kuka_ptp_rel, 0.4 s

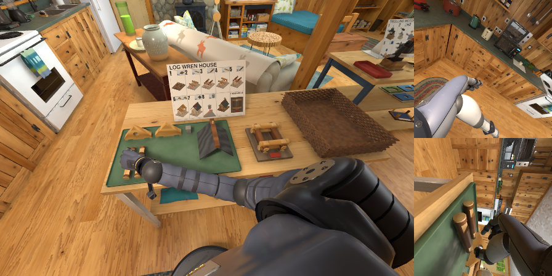R joints 23 11 -45 97 -16 -49 -21, 620 -44 61, 75 -34 -57, 48 87 10, 19, tips 15 23 124, 15 71 125, 6 43 74, -10 40 66, -21 39 60. L joints -37 100 77 129 63 -104 160, 485 384 507, 89 -7 -45, 6 -96 28, 96, tips 15 12 123, 21 -106 124, 4 -106 125, -13 -107 122, -28 -104 102. Torso joints 710. Base. Head -36 48. Camera 133 -76 622, 53 -37 -76, -58 -81 -1

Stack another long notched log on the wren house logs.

R: PTP_REL {A1 -1.68, A2 -0.16, A3 0.30, A4 -3.10, A5 -1.50, A6 4.16, A7 1.23}
L: PTP_REL {A1 0.01, A2 -0.08, A3 0.00, A4 0.01, A5 -0.02, A6 0.02, A7 -0.05}
